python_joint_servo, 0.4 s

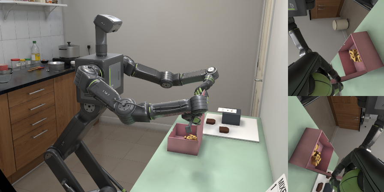R joints 68 29 -42 50 110 -102 -150, 582 -166 193, 40 67 -62, -88 47 -7, 0, tips 15 40 122, 17 55 123, 6 44 69, -10 40 61, -21 40 55. L joints 67 24 -34 50 101 -105 -147, 586 144 196, 39 -67 -63, 89 46 7, 0, tips 15 -39 125, 16 -56 126, 6 -44 74, -10 -40 66, -22 -39 60. Torso joints 417. Base. Camera 703 -1412 662, -28 92 -27, 95 30 2
right.servo_j([1.186, 0.510, -0.737, 0.877, 1.920, -1.781, -2.619])
right.gripper.move(0.000)
right.move_thumb(0.015, 0.040, 0.122)
right.move_index(0.017, 0.055, 0.123)
right.move_middle(0.006, 0.044, 0.069)
right.move_ring(-0.010, 0.040, 0.061)
right.move_little(-0.021, 0.040, 0.055)
left.servo_j([1.163, 0.416, -0.590, 0.869, 1.766, -1.832, -2.571])
left.gripper.move(0.000)
left.move_thumb(0.015, -0.039, 0.125)
left.move_index(0.016, -0.056, 0.126)
left.move_middle(0.006, -0.044, 0.074)
left.move_ring(-0.010, -0.040, 0.066)
left.move_little(-0.022, -0.039, 0.060)
torso.move(0.417)
base.move(0.000, 0.000, 0.000)

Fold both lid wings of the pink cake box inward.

right.servo_j([1.156, 0.541, -0.729, 0.968, 1.917, -1.732, -2.529])
right.move_thumb(0.016, 0.045, 0.121)
right.move_index(0.018, 0.050, 0.122)
right.move_middle(0.006, 0.044, 0.065)
right.move_ring(-0.010, 0.041, 0.057)
right.move_little(-0.021, 0.041, 0.052)
left.servo_j([1.128, 0.441, -0.580, 0.964, 1.762, -1.789, -2.482])
left.move_thumb(0.016, -0.050, 0.121)
left.move_index(0.017, -0.044, 0.122)
left.move_middle(0.006, -0.044, 0.071)
left.move_ring(-0.010, -0.040, 0.062)
left.move_little(-0.020, -0.039, 0.056)
